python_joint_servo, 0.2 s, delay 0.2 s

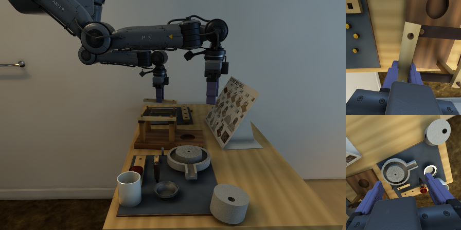R joints 39 -8 -10 58 2 -98 10, 631 -119 314, 0 0 -100, 0 -100 0, 94. L joints -17 -1 4 110 -7 -93 5, 334 257 188, 0 0 -100, 3 -100 0, 25. Torso joints 720. Base. Camera 700 -951 528, -23 92 -32, 97 24 -1
right.servo_j([0.689, -0.136, -0.172, 1.009, 0.036, -1.710, 0.183])
right.gripper.move(0.094)
left.servo_j([-0.290, -0.023, 0.067, 1.914, -0.125, -1.629, 0.085])
left.gripper.move(0.025)
torso.move(0.720)
base.move(0.000, 0.000, 0.000)

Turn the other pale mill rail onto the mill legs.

left.servo_j([-0.264, 0.004, -0.033, 1.876, -0.058, -1.614, 0.233])
left.gripper.move(0.001)
